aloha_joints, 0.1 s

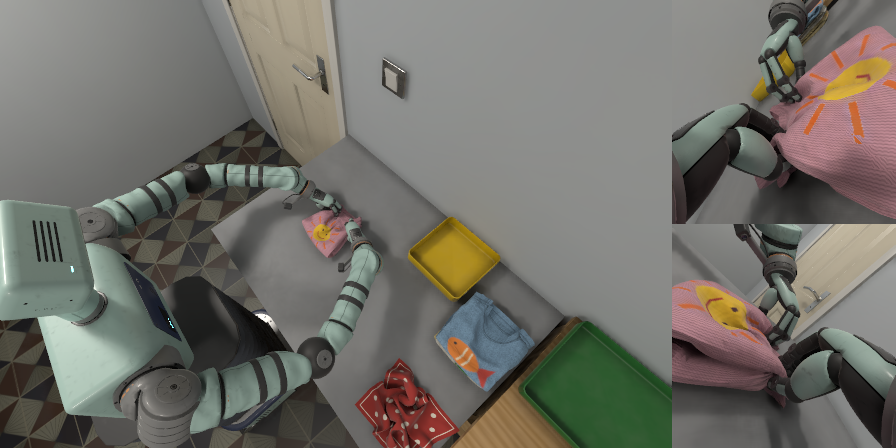R joints 57 27 -42 54 122 -46 -58, 636 -43 26, 21 42 -88, 37 80 47, 2, tips 14 33 104, 19 47 105, 4 48 105. L joints 68 34 -66 58 118 -34 -38, 639 54 16, 15 -24 -96, -50 82 -28, 1, tips 13 -35 102, 19 -48 105, 4 -48 104. Torso joints 233. Base. Camera 371 -455 983, 22 43 -88, 77 -63 -11
[1.180, 0.588, -1.158, 1.013, 2.057, -0.598, -0.665, 0.01, 0.013, -0.035, 0.102, 0.019, -0.048, 0.105, 0.004, -0.048, 0.104, 0.997, 0.469, -0.737, 0.944, 2.129, -0.807, -1.006, 0.03, 0.014, 0.033, 0.104, 0.019, 0.047, 0.105, 0.004, 0.048, 0.105, 0.233, 0.000, 0.000, 0.000]

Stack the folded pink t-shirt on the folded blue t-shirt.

[1.176, 0.591, -1.156, 1.020, 2.051, -0.588, -0.671, 0.00, 0.015, -0.055, 0.092, 0.017, -0.032, 0.097, 0.004, -0.041, 0.101, 0.997, 0.470, -0.735, 0.946, 2.129, -0.807, -1.008, 0.00, 0.016, 0.058, 0.091, 0.016, 0.028, 0.096, 0.004, 0.039, 0.101, 0.233, 0.000, 0.000, 0.000]
